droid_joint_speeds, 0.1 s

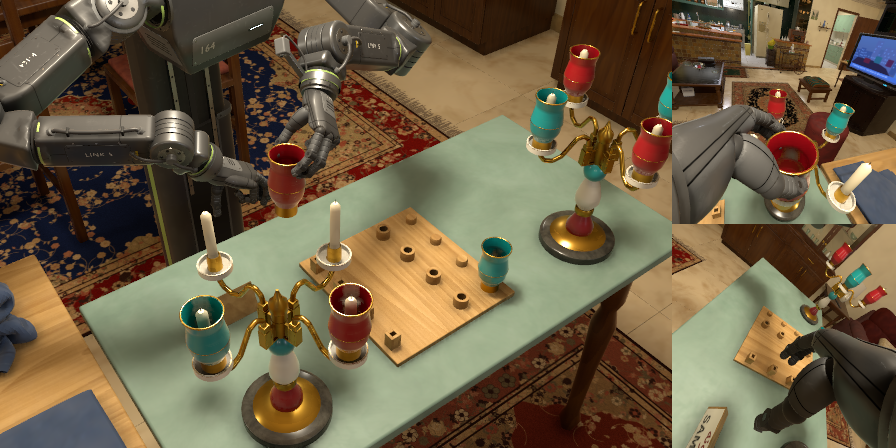R joints 36 77 -51 132 87 -52 -24, 363 -200 251, 0 0 -100, 34 94 0, 69, tips 12 -2 105, 20 79 106, 5 80 105, -8 33 56, -18 33 50. L joints 65 6 -62 99 39 -64 90, 500 -198 417, -10 -75 -65, -99 14 -1, 45, tips 13 -11 104, 20 -70 105, 5 -67 105, -9 -36 47, -19 -35 42. Torso joints 818. Base. Camera 1187 -771 1090, -53 52 -67, 70 71 -1

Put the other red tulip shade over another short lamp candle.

[0.00, 0.00, 0.00, 0.00, 0.00, -0.01, 0.00, 0.14, 0.000, 0.000, 0.000, 0.000, 0.000, 0.000, 0.000, 0.000, 0.000, 0.000, 0.000, 0.000, 0.000, 0.000, 0.000, 0.51, -0.47, -0.12, -0.63, 0.50, 0.24, -0.24, 0.63, 0.000, 0.000, 0.000, 0.000, 0.000, 0.000, 0.000, 0.000, 0.000, 0.000, 0.000, 0.000, 0.000, 0.000, 0.000, -0.002, 0.000, 0.000, 0.00]
